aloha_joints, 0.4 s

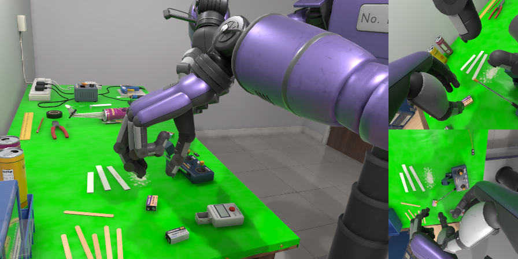R joints 57 52 -45 132 80 -80 -155, 646 -164 258, 58 75 -33, -37 -11 -92, 15, tips 30 53 195, 29 113 198, 11 76 129, -18 71 115, -37 68 104. L joints 79 16 -81 102 43 -80 64, 741 -73 111, 0 0 -100, -93 36 0, 44, tips 26 -47 217, 41 -117 219, 11 -117 219, -18 -70 116, -38 -68 104. Torso joints 412. Camera 935 549 443, -39 -86 -33, -92 38 10
[1.378, 0.280, -1.421, 1.785, 0.752, -1.400, 1.120, 0.26, 0.026, -0.047, 0.217, 0.041, -0.117, 0.219, 0.011, -0.117, 0.219, -0.018, -0.070, 0.116, -0.038, -0.068, 0.104, 1.000, 0.912, -0.779, 2.311, 1.396, -1.388, -2.702, 0.09, 0.030, 0.053, 0.195, 0.029, 0.113, 0.198, 0.011, 0.076, 0.129, -0.018, 0.071, 0.115, -0.037, 0.068, 0.104, 0.412]

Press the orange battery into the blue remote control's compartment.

[1.349, 0.277, -1.436, 1.770, 0.714, -1.390, 1.136, 0.26, 0.026, -0.047, 0.217, 0.041, -0.117, 0.219, 0.011, -0.117, 0.219, -0.018, -0.070, 0.116, -0.037, -0.068, 0.105, 1.000, 0.912, -0.779, 2.311, 1.396, -1.387, -2.704, 0.09, 0.029, 0.052, 0.196, 0.029, 0.111, 0.197, 0.010, 0.076, 0.130, -0.018, 0.071, 0.115, -0.037, 0.068, 0.104, 0.412]
